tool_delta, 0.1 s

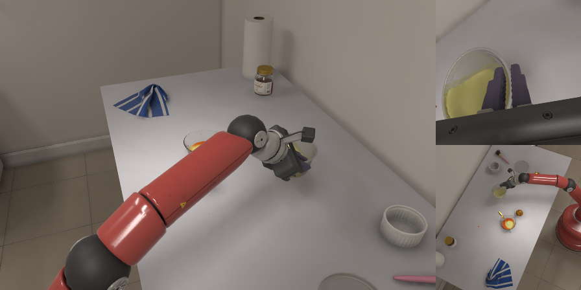R 200 543 685, 65 64 41, 23 34 -91, 9. Camera 1409, 0 58 81, 100 0 0

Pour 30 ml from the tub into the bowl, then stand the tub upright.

R491527532497502502497
